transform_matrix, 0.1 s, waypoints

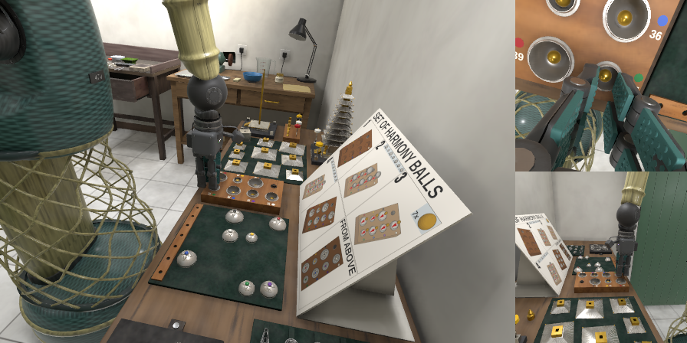R 551 -141 51, 0 0 -100, -6 -100 0, 17. Camera 705 -696 429, -4 86 -52, 99 10 8
matrix: 0.998 -0.056 0.000 0.551 -0.056 -0.998 -0.001 -0.141 0.000 0.001 -1.000 0.051; gripper: 0.017

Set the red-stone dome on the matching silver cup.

matrix: 0.999 -0.048 0.008 0.566 -0.048 -0.999 -0.002 -0.148 0.008 0.001 -1.000 0.062; gripper: 0.030
